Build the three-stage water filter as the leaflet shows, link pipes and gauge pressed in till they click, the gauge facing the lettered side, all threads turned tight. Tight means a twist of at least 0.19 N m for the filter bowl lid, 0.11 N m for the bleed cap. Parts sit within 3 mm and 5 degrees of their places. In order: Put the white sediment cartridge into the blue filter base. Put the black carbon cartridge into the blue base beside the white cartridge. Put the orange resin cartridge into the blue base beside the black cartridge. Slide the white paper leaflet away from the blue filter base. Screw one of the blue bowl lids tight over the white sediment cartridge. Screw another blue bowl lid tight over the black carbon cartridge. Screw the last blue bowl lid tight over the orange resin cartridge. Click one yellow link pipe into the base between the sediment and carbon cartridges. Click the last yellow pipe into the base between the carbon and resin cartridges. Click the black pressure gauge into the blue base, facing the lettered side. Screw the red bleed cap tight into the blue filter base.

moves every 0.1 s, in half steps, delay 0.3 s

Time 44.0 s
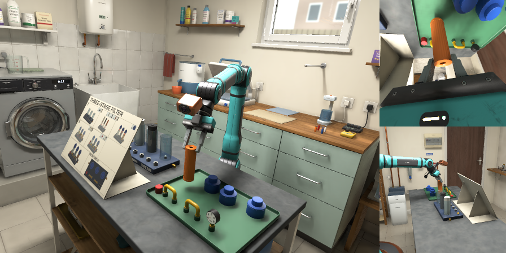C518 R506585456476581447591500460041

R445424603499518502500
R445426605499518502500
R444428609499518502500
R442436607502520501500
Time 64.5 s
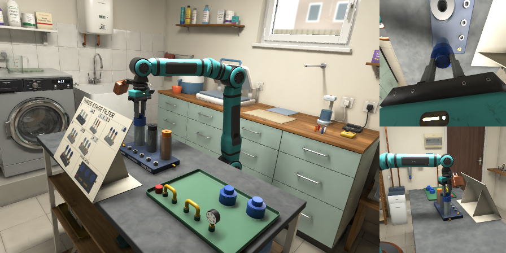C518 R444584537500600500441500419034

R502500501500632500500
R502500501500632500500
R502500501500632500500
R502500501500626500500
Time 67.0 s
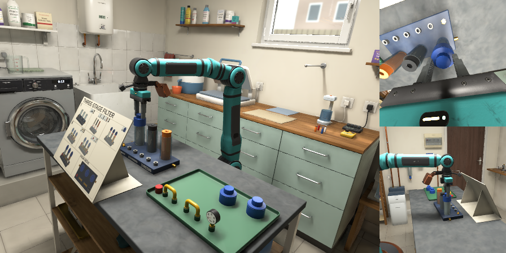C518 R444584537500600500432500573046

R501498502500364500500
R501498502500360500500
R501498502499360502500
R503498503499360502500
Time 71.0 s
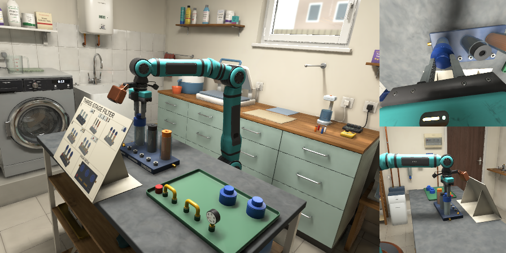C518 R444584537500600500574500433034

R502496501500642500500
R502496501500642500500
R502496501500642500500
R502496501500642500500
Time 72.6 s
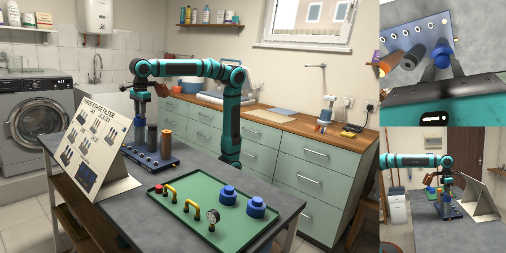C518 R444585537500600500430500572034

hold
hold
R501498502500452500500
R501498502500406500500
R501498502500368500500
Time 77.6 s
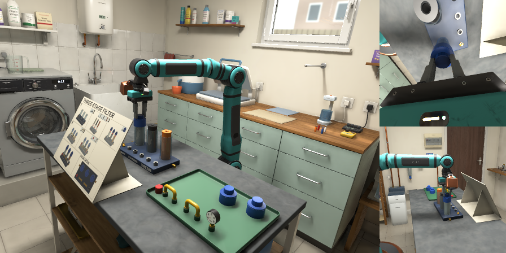C518 R444585537500600500420500440034

R502498499500640500500
R502498499500632500500
R502498501500594500500
R502498501500550500512
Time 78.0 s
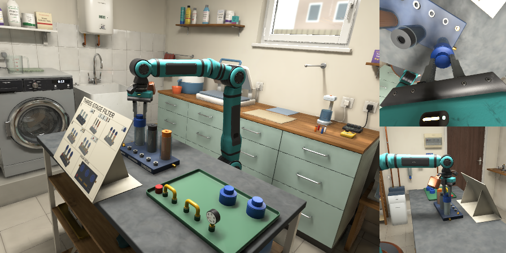C518 R444585537500600500402500519034

hold
hold
hold
hold
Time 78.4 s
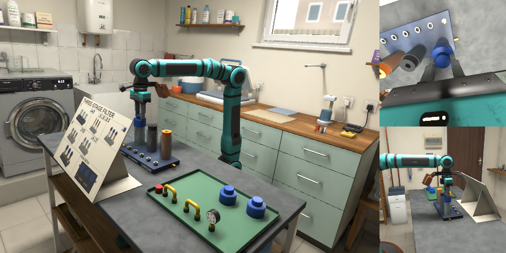C518 R445585537500600500431500573034

hold
hold
hold
R501496502500454500500
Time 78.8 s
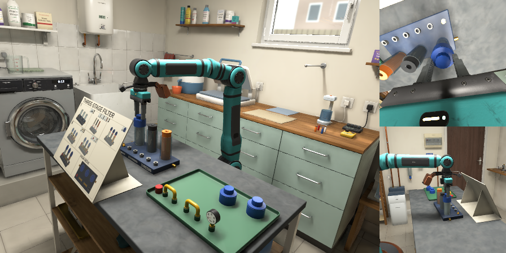C518 R444585537500600500432500573046

R501496502500406500500
R501496502500368500500
R502498501500360500500
R502498501499360502500
R502498501499360502500
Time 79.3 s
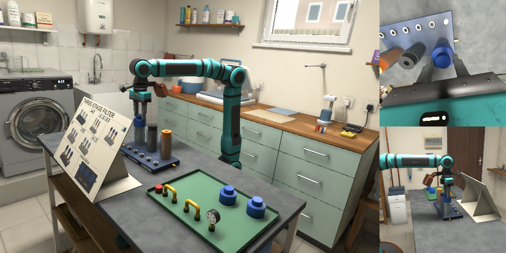C518 R444585537500600500424500565046

R501496502499360502500
R503496503500360500500
R501498502500358500500
R501498502500358500500
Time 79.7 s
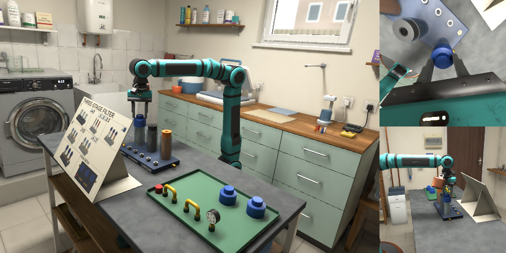C518 R444585537500600500402500478046

R501498502498360501500
R503496503498360501500
R503496503498360501500
R501498502499360502500
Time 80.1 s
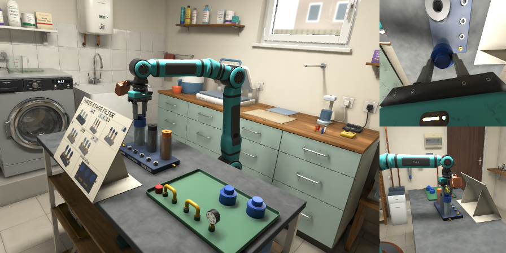C518 R444585537501600500452501412046

R501498502500360500500
R501498502500360500500
R501496502500360500500
R501498502498360499500
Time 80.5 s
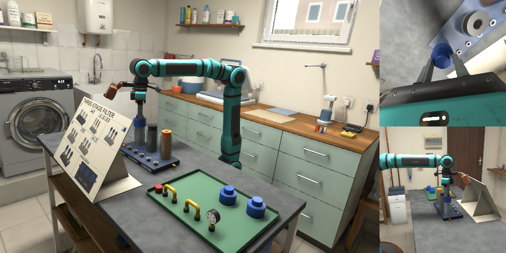C518 R445585537500600500532500405046

R501498502498360499500
R501498502498360499500
R502498501500360500500
R502496501500366500500
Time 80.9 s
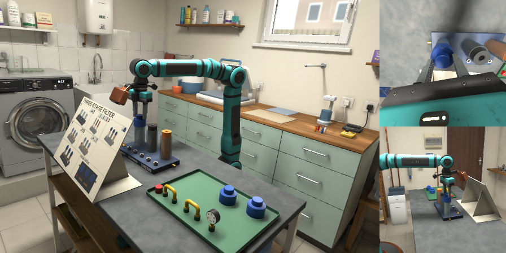C518 R444585537500600500592501461046

R502498501500406500500
R501498502501450498500
hold
hold
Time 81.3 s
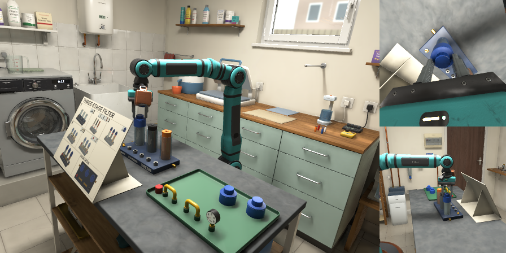C518 R444585537499600500595501532046

hold
R501496502500502500460
R501496502499502502460
R501496502499500502465
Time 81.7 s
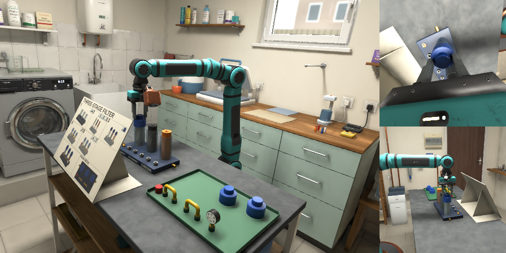C518 R444585537500600500580500560046

hold
R501496502500506500500
R501496502500544500500
R501496502500584500500
R501496502500616500500
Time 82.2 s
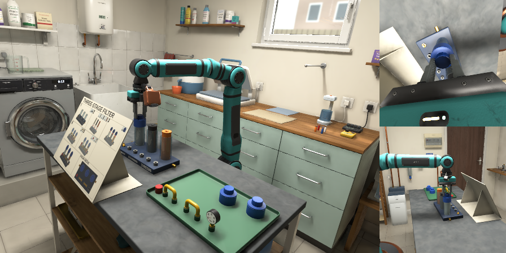C518 R444585537500600500580500560034

R501496502500626500500
R501496502500628500500
R501496502500630500500
R503496503500630500500
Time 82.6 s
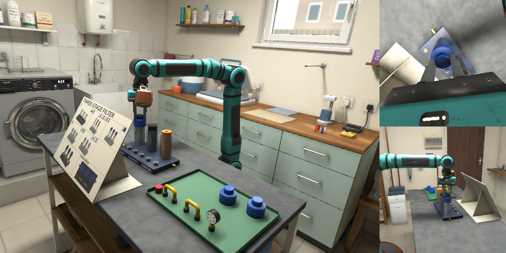C518 R444585537500600500597500525034

R503496503500630500500
R503496503500628500500
R503498503500628500500
R504498501500628500500
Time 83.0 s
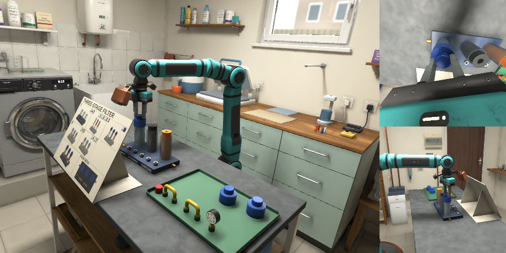C518 R444585537500600500587500451034

R504498501500628500500
R504498501500628500500
R504498501500628500500
R504496501500630500500
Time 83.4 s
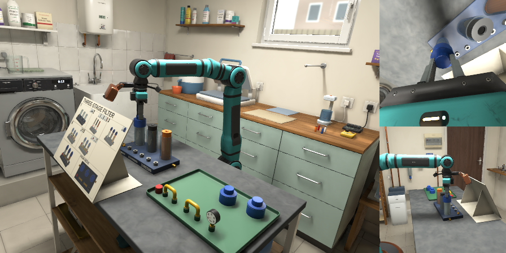C518 R444585537500600500529500404034

R504496501500630500500
R504496501500630500500
R502496501500628500500
R502496501500628500500
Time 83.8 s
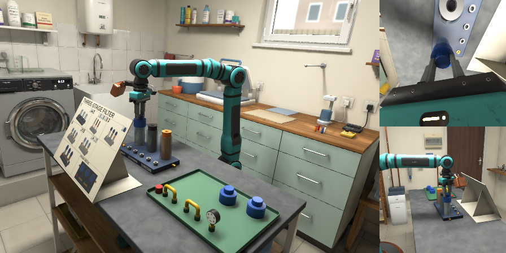C518 R444585537500600500454500411034

R502496501500626500500
R502496501500614500500
R502496501498596499500
R502496501498574499500
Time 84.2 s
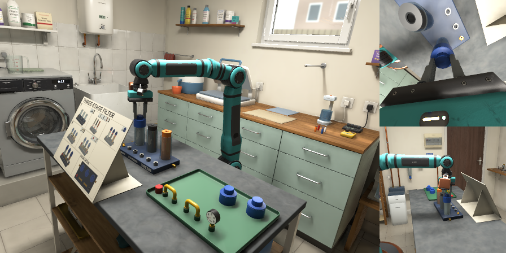C518 R444585537500600500405500468034

R502496501498558499500
R502496501500536500500
hold
hold
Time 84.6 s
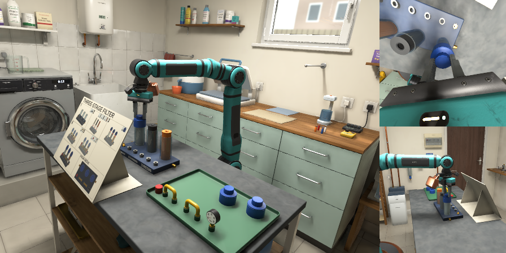C518 R444585537500600500404500527034

R502496501498504499500
hold
hold
R502496501500504500520
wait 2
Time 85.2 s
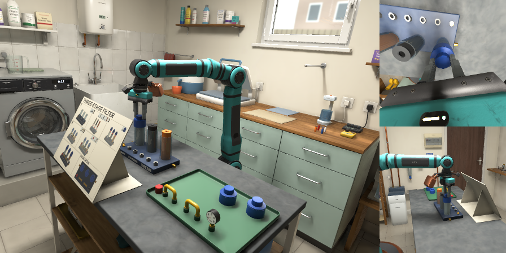C518 R444585537500600500409500541034

hold
R501498502498500499500
hold
hold
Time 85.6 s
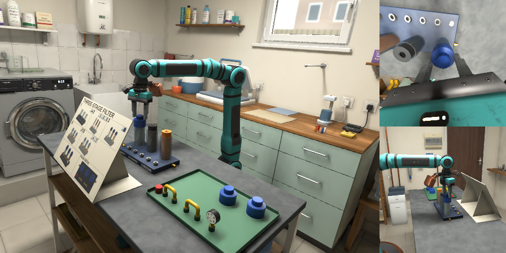C518 R444585537500600501409500542054

hold
R501486502
R504472501500498500500
R512456493500490500500
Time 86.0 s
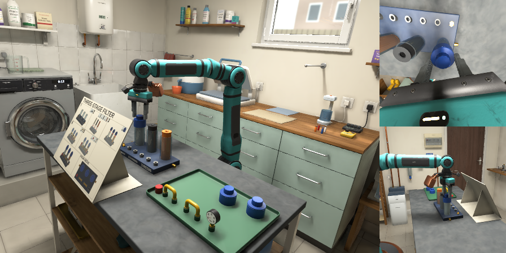C518 R444585537500600500410500543054

R524448480500480500500
R547456457500458500500
R565470437500438500500
R584490419500420500500
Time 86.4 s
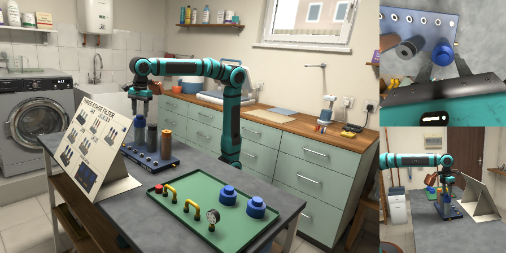C518 R445582537500600500409500541054

R595504409500410500500
R601514403498406499500
R601516401498404499500
R601518403498404499500
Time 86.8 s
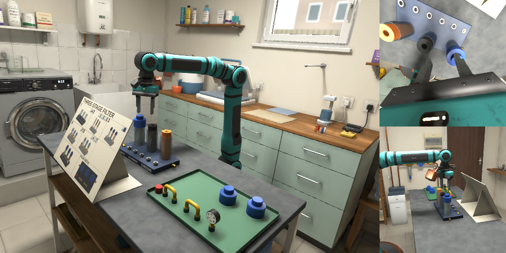C518 R454576527500600500401500511054

R601520403498404499500
R603520403498404499500
R601520403498406499503
R601520403498406499500
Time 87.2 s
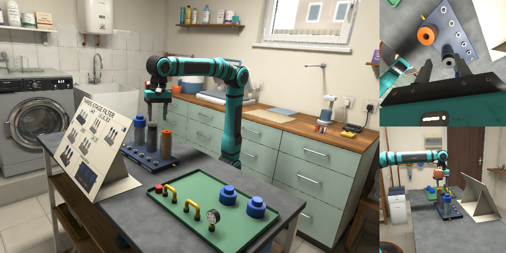C518 R471579510500600501410500456054

R601520403498406499500
R601522403498404499500
R601522403498404499500
R601522403498404499500
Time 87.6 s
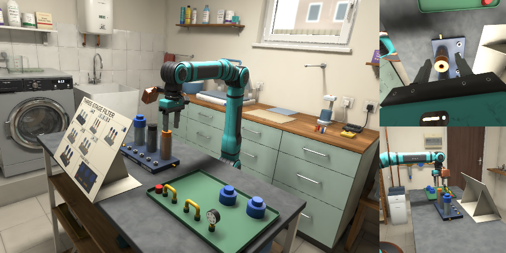C518 R488583494500600501448501415057

R601520403498404499500
R601522403498404499500
R599522400499406498500
R601524403499406498500
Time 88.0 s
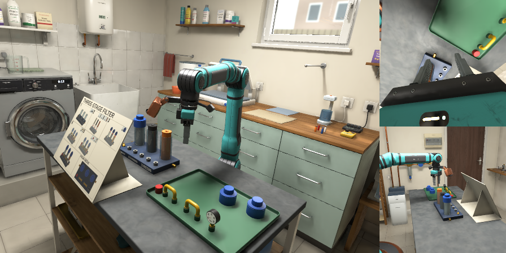C518 R505587477499600501502501400057

R599524402499406498500
R598528404498406499500
R596534406498410499500
R582546418498422499500
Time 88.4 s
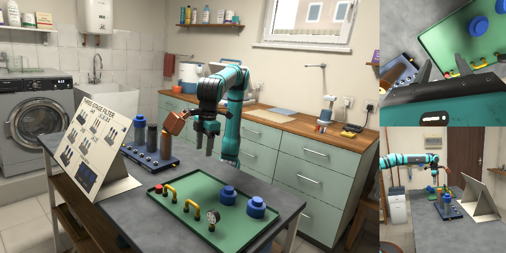C518 R522591460500600501556501417057

R565554437499438498500
R539552461499460498500
R522540479
R510524494498494499500
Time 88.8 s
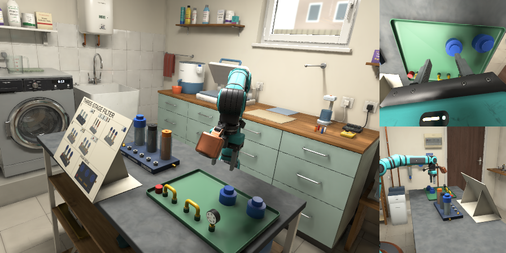C518 R538597444499600501591501458057

R504510499
hold
hold
R501510502500500500500
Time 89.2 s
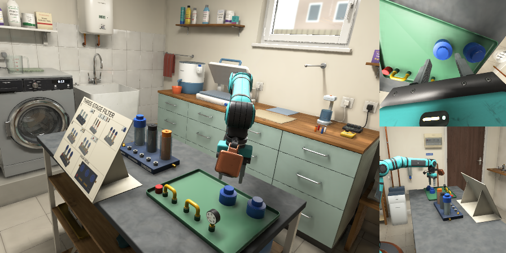C518 R543605439500600500597500475057

R501524504
R501540504
R501548502
R501542502
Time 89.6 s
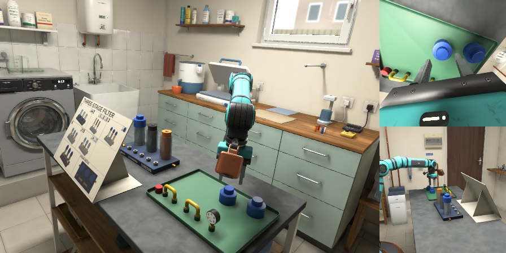C518 R543606438500600500597500475057

R501530502
hold
hold
hold
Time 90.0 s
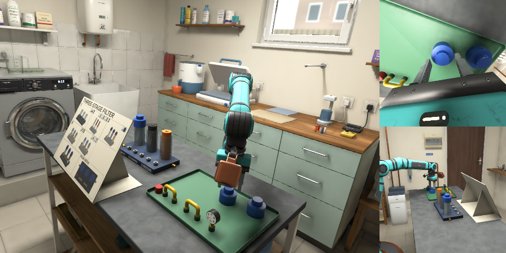C518 R543614439500600500597500475057

R502498501500500500460
R502498501500500500460
R502498501500500500460
R501496502500500500465
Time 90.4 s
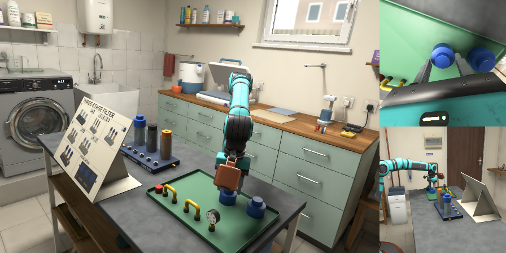C518 R543616439500600500597500475057

hold
hold
hold
R501486502
R499472504500498500500
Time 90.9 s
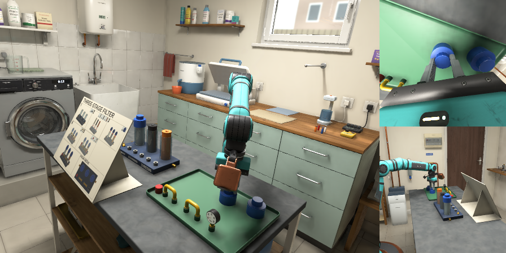C518 R543616439500600500597500475034

R491450512500492500500
R479432525500482500500
R458422547500466500500
R441420565500450500500
R429428578500440500500
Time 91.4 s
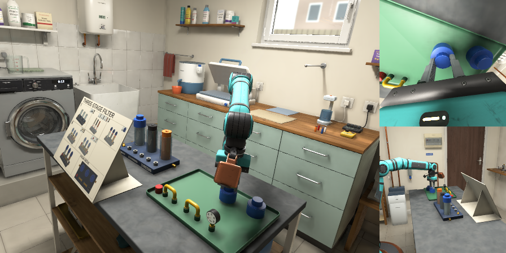C518 R543612439500600500597500476034

R421434586500434500500
R418440588500432500500
R416440589500430500500
R416440589500430500500
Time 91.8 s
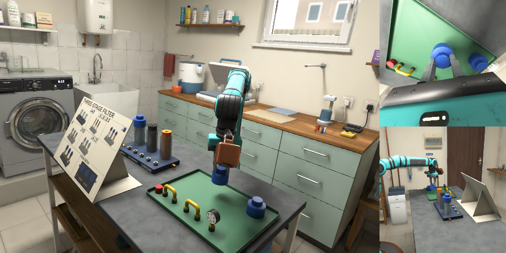C518 R534600448500600500600500501034

R416442589502430501500
R416442589501430502500
R416444589501430502500
R415442591499428502500
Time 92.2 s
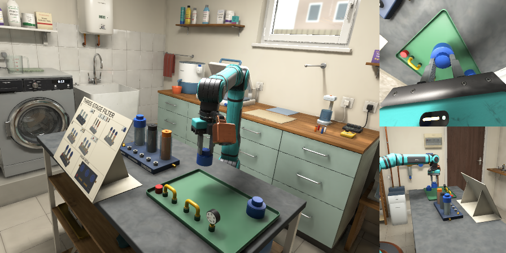C518 R519590463501600500591500541034

R415444591500428500500
R414446591502428501500
R414450591502428501500
R411456594502426501500
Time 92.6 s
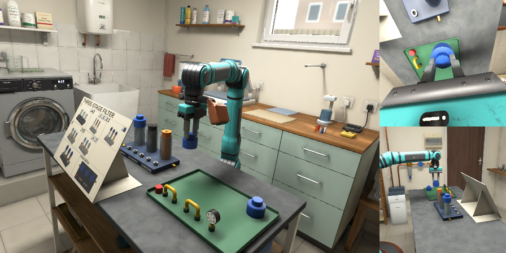C518 R505581478500600500566500575034

R410464596502424501500
R408474597501422502500
R408480595501424502500
R411488594501426502500
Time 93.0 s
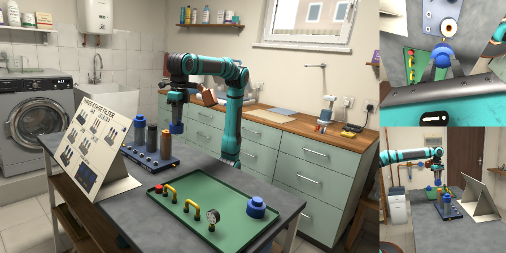C518 R490572493501600499528500596034

R414498589501430502500
R430514574501442502500
R448528556501456502500
R470534533502474501500
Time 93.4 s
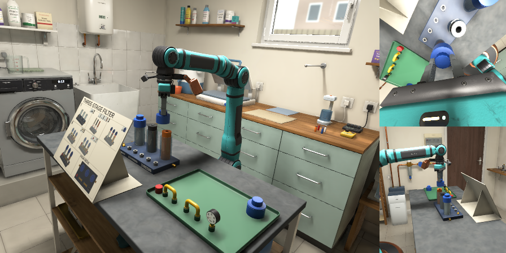C518 R474569509501600499483501599034

R485532519502486501500
R496522507
R499510504
hold
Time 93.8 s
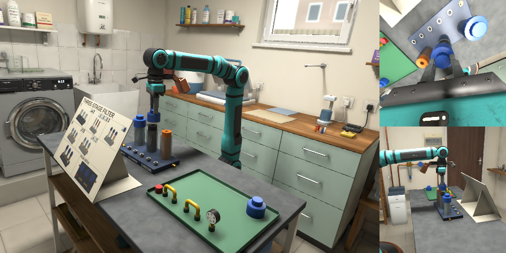C518 R463573519500600500455500589034

hold
R501506502
R502518501
R504528501
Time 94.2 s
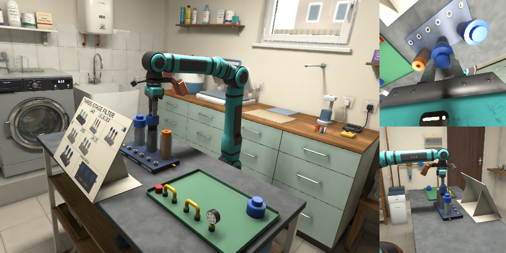C518 R462576520500600500453500588034

R504530501
R503524503
R501516502
R501512502
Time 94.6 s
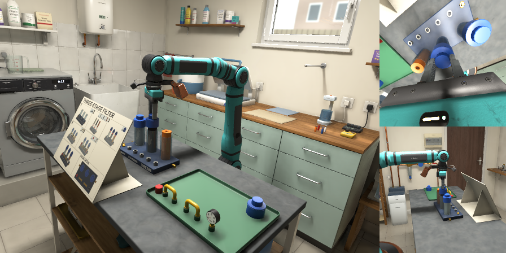C518 R463579520500600500453500588034

R502510501
hold
R501502502
hold
